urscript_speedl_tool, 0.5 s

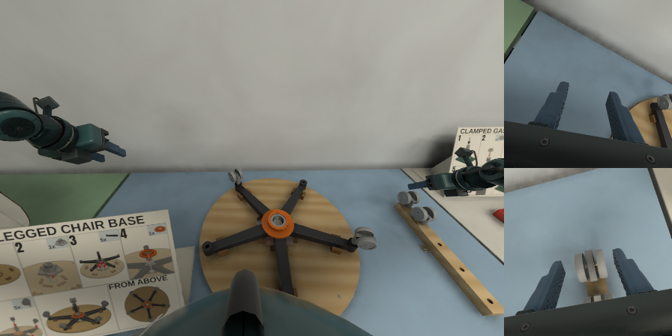R 618 443 426, 0 81 58, 100 -2 2, 62. L -396 274 383, -2 79 61, 96 -15 22, 48. Base. Camera 580, 0 64 77, 100 0 0

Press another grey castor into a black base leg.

speedl(in_tool([-0.011, 0.003, 0.019, 0.03, 0.00, 0.02]), a=5) # right
rq_move(112) # right
speedl(in_tool([0.000, 0.000, 0.000, 0.00, 0.00, 0.00]), a=5) # left
rq_move(143) # left
set_base([0.000, 0.000, 0.000])
